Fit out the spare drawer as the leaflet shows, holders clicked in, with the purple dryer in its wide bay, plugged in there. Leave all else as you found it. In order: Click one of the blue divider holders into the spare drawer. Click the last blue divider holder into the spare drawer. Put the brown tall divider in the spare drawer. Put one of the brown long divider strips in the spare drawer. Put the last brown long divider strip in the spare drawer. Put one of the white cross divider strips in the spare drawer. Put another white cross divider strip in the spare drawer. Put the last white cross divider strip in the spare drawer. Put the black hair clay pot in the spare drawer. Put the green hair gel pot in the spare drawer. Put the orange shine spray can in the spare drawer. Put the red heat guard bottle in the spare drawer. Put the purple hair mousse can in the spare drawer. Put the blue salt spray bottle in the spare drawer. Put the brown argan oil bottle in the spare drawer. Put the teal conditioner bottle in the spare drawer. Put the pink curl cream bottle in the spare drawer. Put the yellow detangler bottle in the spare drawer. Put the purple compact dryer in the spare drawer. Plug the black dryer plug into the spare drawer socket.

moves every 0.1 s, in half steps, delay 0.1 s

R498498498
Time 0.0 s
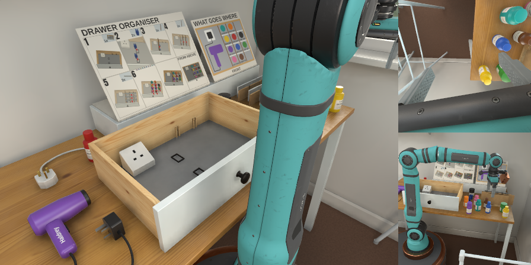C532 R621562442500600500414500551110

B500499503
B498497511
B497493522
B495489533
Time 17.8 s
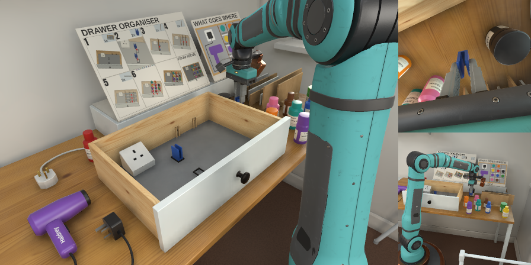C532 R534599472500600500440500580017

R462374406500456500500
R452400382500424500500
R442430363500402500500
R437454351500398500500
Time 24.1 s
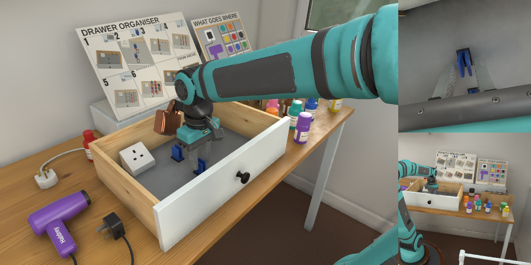C532 R498612390500600500429500429032

R500476498
R502448500
R507408507
R514376518
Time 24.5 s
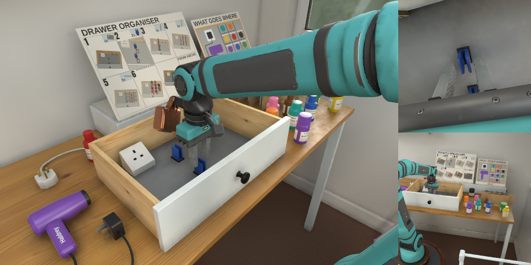C532 R498606390500600500429500429032

R528360537500504500500
R544360557500510500500
R562380583500528500500
R576404602500546500503
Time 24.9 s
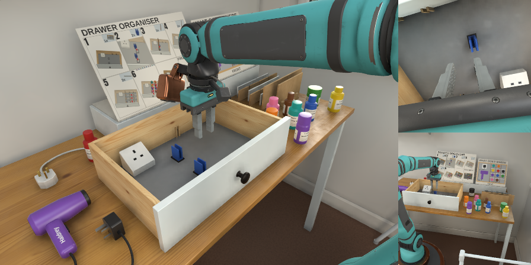C532 R504585398499600500426500433032

R588434620500556498500
R597458631500560498500
R601478635500558498500
R602490637500556498500
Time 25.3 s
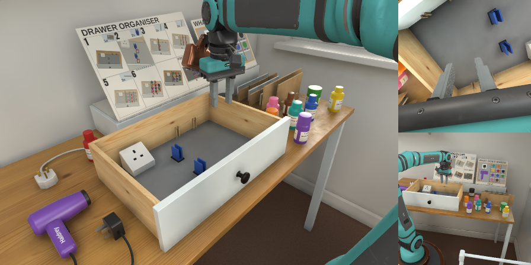C532 R518576417499600500409499459035

R604496637500554498500
R604498639500552498504
R604500639502552498500
R604500639502552498500
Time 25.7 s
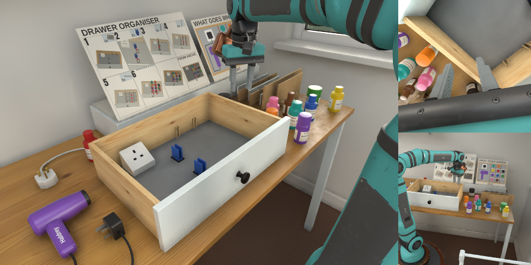C532 R533576439499600499401499486039

R604500639502552498500
R604500639500552498500
R604500639500552498500
R604500639500552498503
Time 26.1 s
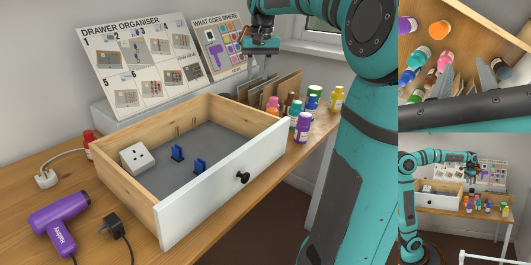C532 R550576461499600500401499514039

R602500637502554498500
R602500637502554498500
R602500639502554498500
R602502639500552498500
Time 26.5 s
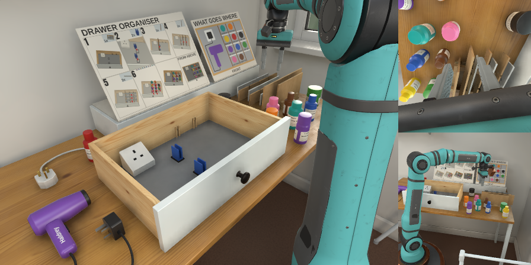C532 R566575482499600500409499542042

R600502637500550498500
R595502630500548498503
R579500609500542498500
R560500583502532498500
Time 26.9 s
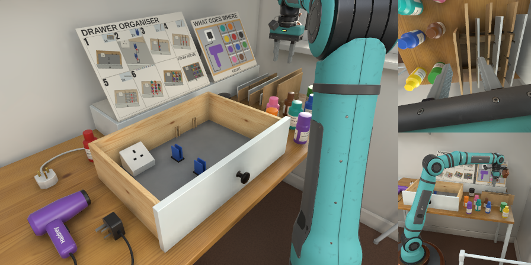C532 R581576503500600500423500564045

R537498550502520498500
R520498524
hold
hold
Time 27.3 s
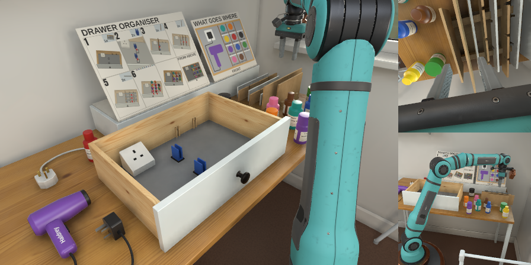C532 R586576509500600500429500571045

R500498498500500500500
R498498498
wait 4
R496496498
hold
hold
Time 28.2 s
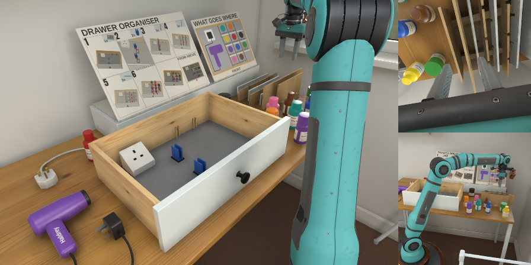C532 R586576509500600500429500571045

hold
R498514498500500500492
R498534498500500500477
R498562500
R498580500500502500500
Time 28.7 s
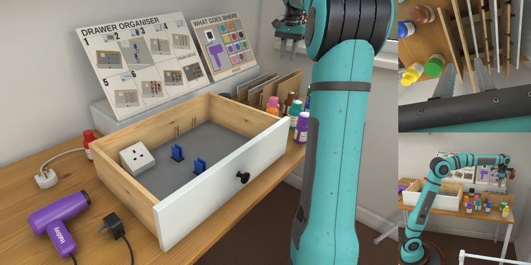C532 R586579509500600500429500571022

R500584500
R500580498
R500566498
R498554498500500500497
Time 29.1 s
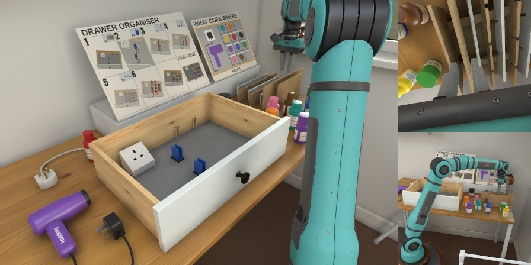C532 R586592510500600500430500571022

R498534498500500500497
R498518498500500500481
hold
hold
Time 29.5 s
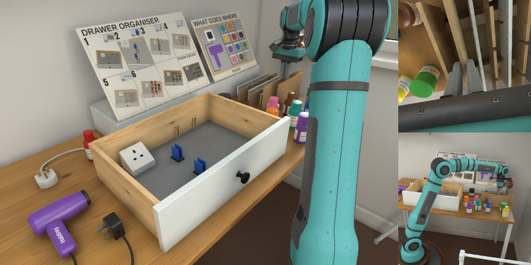C532 R586598510500600500430500571006

hold
R498496498
R498476498
R498450498
R498412496
R497384494
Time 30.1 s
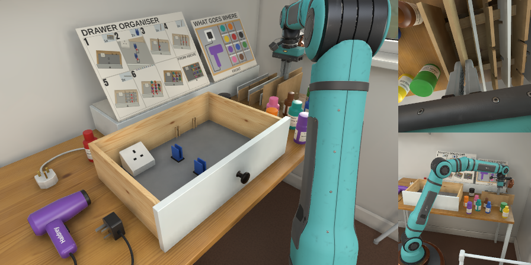C532 R586594510500600500430500571006

R484368480
R468366460500496500500
R439386427500482500500
R416416399500466500500
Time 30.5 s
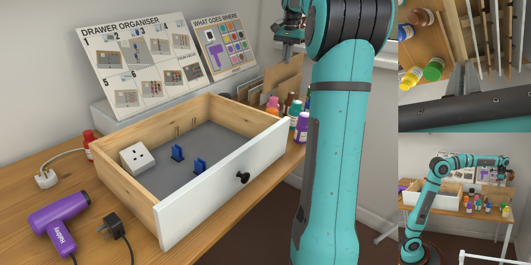C532 R583575507500600500429500571006

R400448379500454500500
R391470370500448500500
R389484366500450500500
R387492366500450500500
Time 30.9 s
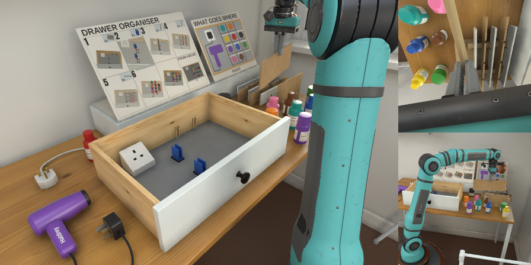C532 R567567489500600500414500552006

R387496364500452500500
R387496366500454502500
R387496364500454502500
R387498364500454502500
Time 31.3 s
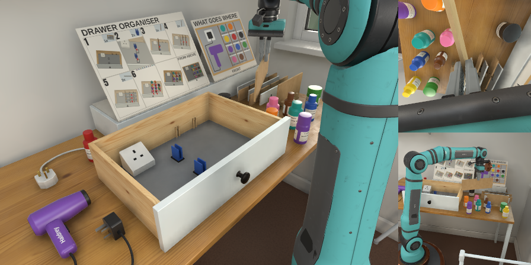C532 R549566468501600500404500528006

R387498364500454500500
R387498366500454500500
R387498366500454502500
R387498366498454502500
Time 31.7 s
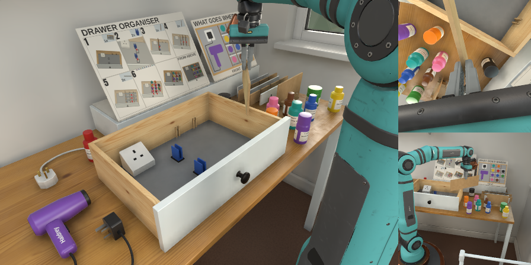C532 R531566447501600501400501503006

R387498366498454502500
R387498366498454502500
R387498366500454502500
R389498366500454502500
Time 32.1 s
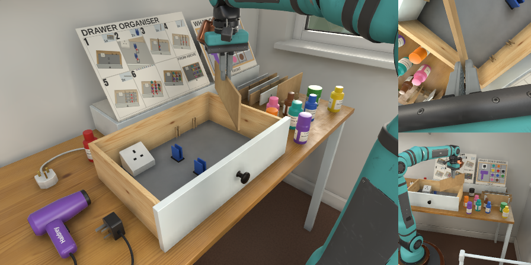C532 R513567427501600500403501477006

R391498368500454502500
R397498373498456502500
R411498392498464502500
R430498416498472502500
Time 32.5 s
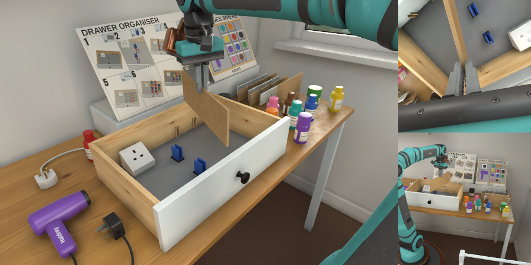C532 R496567407501600501411501454006

R457498447
hold
hold
hold
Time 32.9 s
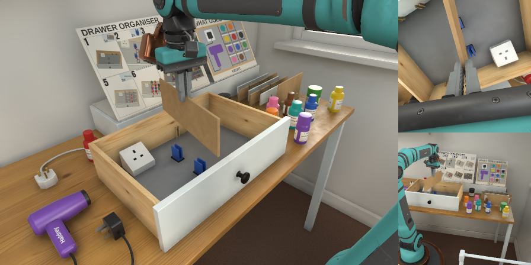C532 R489567399500600500416500446006

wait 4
R502498498
hold
hold
R502522500
R502548500500498500500
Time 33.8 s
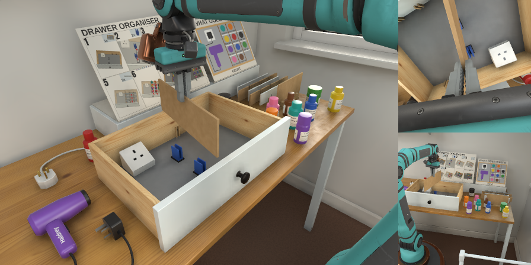C532 R489567399500600500416500446006

R502568500500488500500
R502574498500476500500
R502572498500468500500
R502570498500464500500
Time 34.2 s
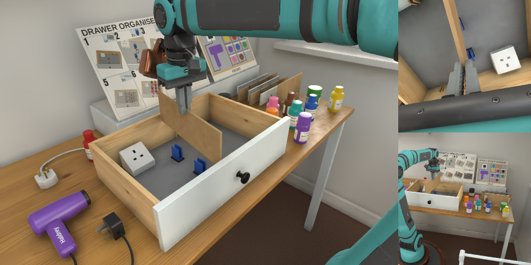C532 R489579399500600500422500438006

R502562498500474500500
R502554498
R502552498502494500500
R502552498
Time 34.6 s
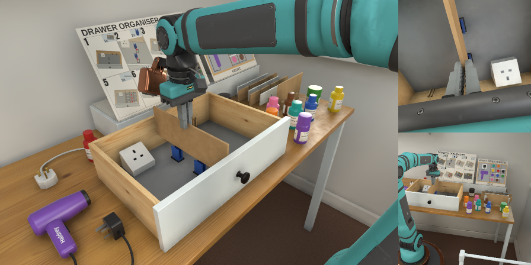C532 R489588399500600500429500430006

R502554498
R502550498
R502538498
hold
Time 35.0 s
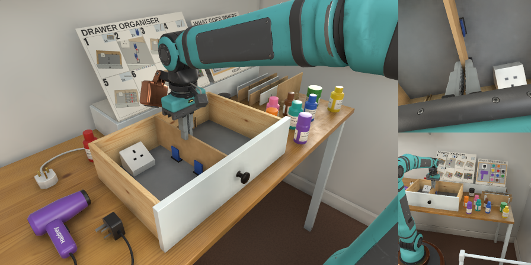C532 R489597399500600500429500429006

hold
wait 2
R502506498500500500520
hold
hold
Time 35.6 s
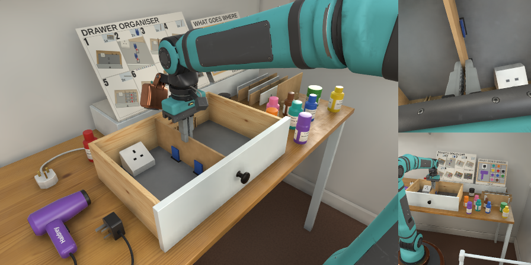C532 R489597399500600500429500429018

hold
R500484498
R500460498
R512440515500506500500
